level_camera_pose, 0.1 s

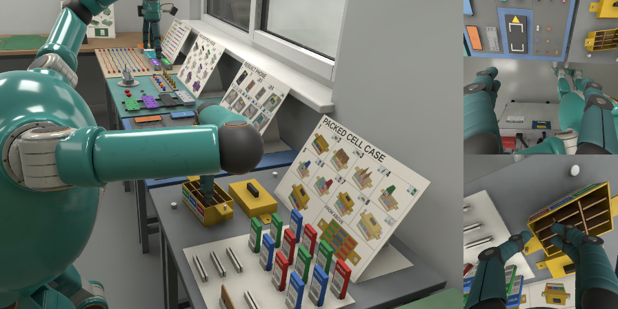R -38 598 906, 0 100 4, -12 -4 99, 31, tips 0 -25 145, 12 24 147, -12 23 147. L -239 291 1266, 0 100 -1, 38 -1 -92, 126, tips 0 75 145, 12 -74 147, -12 -74 147. Base. Camera 696, 2 46 89, 100 -5 0
R490650476500600504488496599031t500500500i500500500m500500500 L440573566500600499538499408126t500500500i500500500m500500500 B500500500

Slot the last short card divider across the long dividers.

R493650464499600504502496600031m500500501 L440573566500600500538499408126
